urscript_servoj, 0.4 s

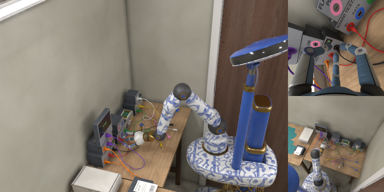R joints -18 34 -3 130 -154 51 -6, 622 65 925, 91 -11 -40, -40 5 -92, 26, tips 0 -21 147, 18 10 147, -18 10 146. Torso joints 507. Base. Camera 140 1453 2189, 20 -82 -54, -98 -21 -4
servoj([-0.3191, 0.5957, -0.0562, 2.2611, -2.6961, 0.8872, -0.0984])
rq_move(209)
set_thumb([0.000, -0.021, 0.147])
set_index([0.018, 0.010, 0.147])
set_middle([-0.018, 0.010, 0.146])
set_torso([0.507])
set_base([0.000, 0.000, 0.0000])

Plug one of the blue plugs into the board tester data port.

servoj([-0.3098, 0.4850, -0.1167, 2.3637, -2.4216, 0.8328, -0.1676])
rq_move(208)
set_middle([-0.019, 0.011, 0.146])
set_base([0.000, 0.000, -0.0002])
